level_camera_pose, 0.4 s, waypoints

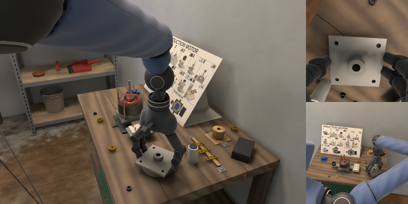R 16 498 576, 0 100 0, -85 0 53, 97, tips 0 -62 177, 15 58 178, -15 58 178. Base. Camera 542, 0 47 88, 100 0 0
R504625394500600500415500553097t500500500i500500500m500500500 B500500500

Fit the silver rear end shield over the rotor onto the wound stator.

R499598407500600500422500563082t500534496i500474498m500472497
